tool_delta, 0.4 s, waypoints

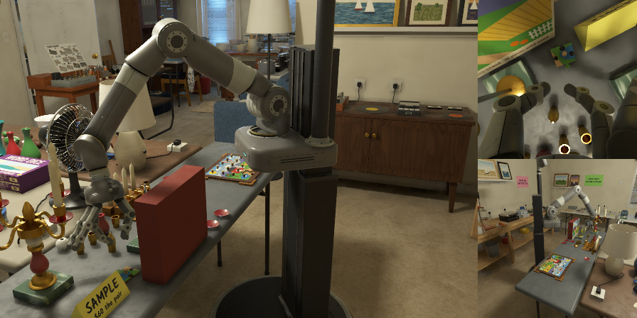R -378 632 1093, 23 93 -29, -79 0 -62, 24, tips 0 -25 176, 30 125 157, 0 22 178, -30 125 157. Base. Camera 722, -1 34 94, 100 2 0

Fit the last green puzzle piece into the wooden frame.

R562516564499500501501t500501499i500500500m500499499r500500500 B500500500
